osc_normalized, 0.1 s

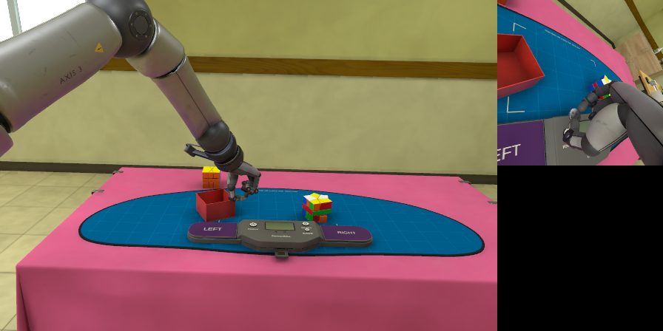R 551 -455 87, 0 0 -100, 70 -71 0, 7, tips 15 26 90, 15 53 91, 5 37 54, -9 35 48. Camera -243 -484 444, 95 2 -32, 3 -100 2

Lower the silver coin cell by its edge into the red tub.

[0.085, 0.072, 0.002, -0.004, 0.003, 0.109, 1.00, 0.000, 0.000, 0.000, 0.000, 0.000, 0.000, 0.000, 0.000, 0.000, 0.000, 0.000, 0.000]
